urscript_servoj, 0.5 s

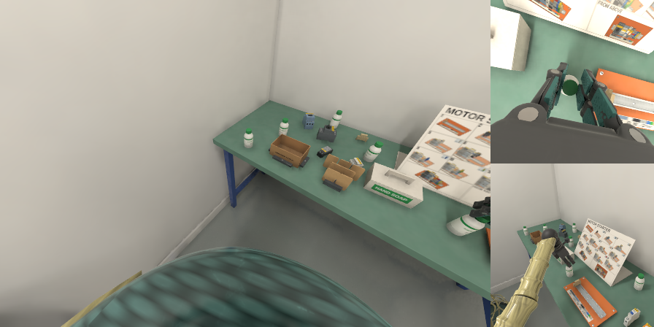R joints 141 99 52 126 74 89 48, 566 -575 110, 38 -14 -92, -35 -94 0, 27. Torso joints 469. Base. Camera 126 25 557, 65 22 -73, 33 -95 0
servoj([2.4686, 1.7218, 0.9007, 2.1916, 1.2902, 1.5451, 0.8383])
rq_move(194)
set_torso([0.469])
set_base([0.000, 0.000, 0.0000])

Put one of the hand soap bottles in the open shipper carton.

servoj([2.5337, 1.6698, 0.9768, 2.1576, 1.3959, 1.6415, 0.8137])
rq_move(207)
set_base([0.000, 0.000, 0.0004])
